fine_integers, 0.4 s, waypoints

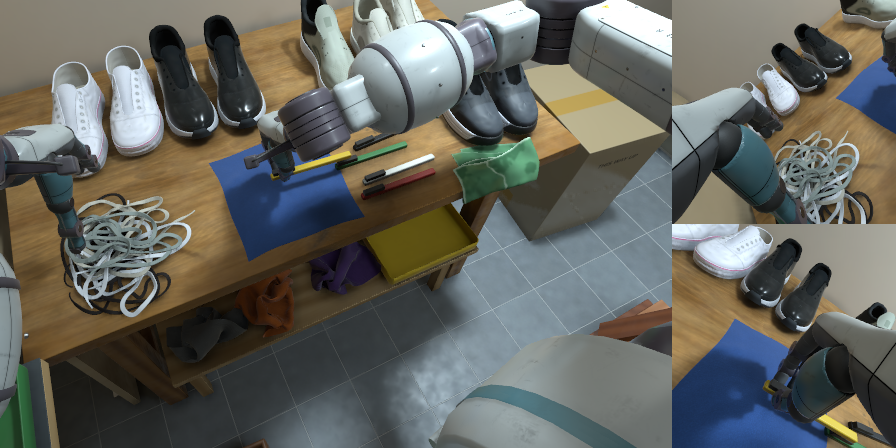R 720 44 821, 5 -1 -100, 97 -22 5, 6, tips 22 44 153, 30 71 154, 6 71 155. L 729 370 963, 0 1 -100, -90 43 1, 119, tips 22 14 152, 30 -130 154, 6 -130 154. Base. Camera 196 320 1495, 44 -35 -83, -60 -80 1
72018,4417,82090,24245,19330,467,628,2181,4398,15285,2994,7069,15420,611,7064,15452,72926,37020,96327,-16789,26522,183,11900,2157,1353,15195,2990,-12963,15358,581,-13016,15447,0,0,0

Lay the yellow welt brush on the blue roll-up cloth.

70449,10058,81418,24007,19620,447,0,2257,5687,14867,2961,6289,15158,563,6628,15240,72926,37031,96345,-16790,26524,160,11900,2157,1353,15195,2990,-12963,15359,581,-13016,15447,-1,2,0
